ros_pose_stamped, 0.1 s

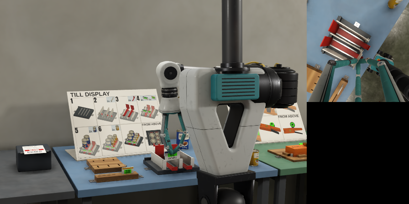R 444 -81 905, -1 -7 -100, -100 10 1, 0, tips 0 -7 198, 4 3 199, -4 4 199. Base. Camera -892 672 1298, 89 -44 -14, -45 -89 2
pose: {position: {x: 0.4436, y: -0.0808, z: 0.9051}, orientation: {x: 0.672, y: -0.740, z: 0.022, w: 0.029}}
gripper: {position: 0.0000}
thumb: {thumb_x: 0.0000, thumb_y: -0.0071, thumb_z: 0.1984}
index: {index_x: 0.0041, index_y: 0.0035, index_z: 0.1988}
middle: {middle_x: -0.0040, middle_y: 0.0036, middle_z: 0.1990}
base: {forward: 0.0000, left: 0.0000, turn_left: 0.000}

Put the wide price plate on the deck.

pose: {position: {x: 0.4434, y: -0.0819, z: 0.9000}, orientation: {x: 0.672, y: -0.740, z: 0.008, w: 0.012}}
gripper: {position: 0.0159}
thumb: {thumb_x: 0.0000, thumb_y: 0.0087, thumb_z: 0.1922}
index: {index_x: -0.0149, index_y: -0.0085, index_z: 0.1893}
middle: {middle_x: 0.0152, middle_y: -0.0084, middle_z: 0.1895}
base: {forward: 0.0001, left: 0.0000, turn_left: 0.000}
